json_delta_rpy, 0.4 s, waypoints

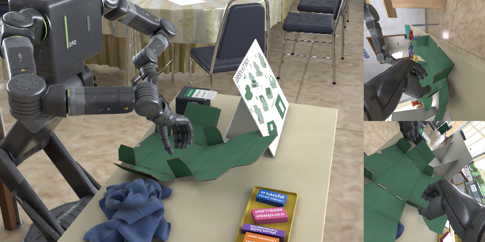R 522 -169 115, 20 -1 -98, 5 100 0, 25, tips 15 27 124, 21 67 125, 4 67 125, -12 67 122, -28 69 109. L 357 73 93, 79 -4 -62, 5 100 0, 25, tips 15 -27 124, 21 -67 125, 4 -67 125, -12 -68 121, -28 -70 110. Base. Camera 1129 -1319 869, -40 79 -46, 89 45 0

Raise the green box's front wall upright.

{"right": {"position": {"x": 0.3, "y": -0.9, "z": -31.1}, "rotation": {"roll": -0.2, "pitch": 0.0, "yaw": 0.0}, "grip": 0.16, "thumb": {"thumb_x": 0.6, "thumb_y": 7.2, "thumb_z": -1.2}, "index": {"index_x": 0.0, "index_y": -3.5, "index_z": -0.5}, "middle": {"middle_x": 0.0, "middle_y": -3.1, "middle_z": -0.5}, "ring": {"ring_x": 0.0, "ring_y": -3.0, "ring_z": 0.0}, "little": {"little_x": 0.0, "little_y": -4.0, "little_z": 0.0}}, "left": {"position": {"x": -0.8, "y": 0.1, "z": -25.9}, "rotation": {"roll": -0.4, "pitch": -1.3, "yaw": 0.0}, "grip": 0.16, "thumb": {"thumb_x": 0.5, "thumb_y": -7.2, "thumb_z": -1.2}, "index": {"index_x": 0.0, "index_y": 4.1, "index_z": -0.5}, "middle": {"middle_x": 0.0, "middle_y": 2.5, "middle_z": 0.0}, "ring": {"ring_x": 0.0, "ring_y": 4.1, "ring_z": 0.0}, "little": {"little_x": 0.5, "little_y": 4.1, "little_z": 0.0}}, "base": {"forward": 0.1, "left": -0.2, "turn_left": 0.0}}
